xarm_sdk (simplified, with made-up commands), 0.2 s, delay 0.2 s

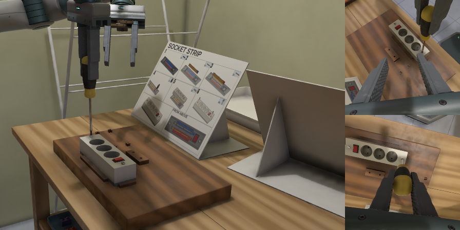R 515 -42 248, 0 0 -100, -21 98 0, 29. L 613 18 263, -26 -61 -75, -92 39 0, 56. Base. Camera 276 -952 463, 44 84 -32, 89 -45 5
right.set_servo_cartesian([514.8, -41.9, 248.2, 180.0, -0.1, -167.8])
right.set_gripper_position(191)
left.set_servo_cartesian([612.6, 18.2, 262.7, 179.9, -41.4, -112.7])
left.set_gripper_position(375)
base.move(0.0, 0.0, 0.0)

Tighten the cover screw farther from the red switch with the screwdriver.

right.set_servo_cartesian([515.5, -42.5, 245.8, 180.4, -0.1, -227.1])
right.set_gripper_position(125)
left.set_servo_cartesian([613.0, 18.3, 262.8, 179.9, -41.4, -112.7])
